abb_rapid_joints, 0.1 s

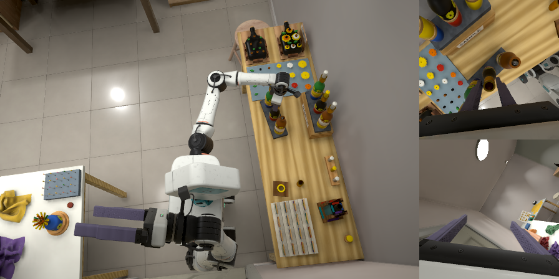R joints 156 -3 -14 32 10 69 -120, -105 -147 1023, -97 8 24, -20 36 -91, 128. L joints 110 78 -103 88 -86 97 -11, 424 509 179, 0 0 -100, -36 -93 0, 40. Torso joints 311. Base. Camera 224 -209 1694, -10 33 -94, 99 0 -10
T_ROB_R: MoveAbsJ [155.7,-3.3,-14.4,31.6,9.5,68.8,-120.4], vmax, fine, tool0;
T_ROB_R: g_MoveTo 128.0;
T_ROB_L: MoveAbsJ [110.2,78.3,-102.8,88.5,-86.1,97.2,-11.4], vmax, fine, tool0;
T_ROB_L: g_MoveTo 40.0;
Set_torso [311.1];
Set_base [0.0,0.0,0.0];

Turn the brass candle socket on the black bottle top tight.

T_ROB_R: MoveAbsJ [156.1,-3.3,-14.4,30.9,9.5,69.1,-120.4], vmax, fine, tool0;
T_ROB_L: MoveAbsJ [113.5,78.2,-106.7,88.5,-85.4,96.6,15.1], vmax, fine, tool0;
Set_base [-0.1,0.0,0.0];
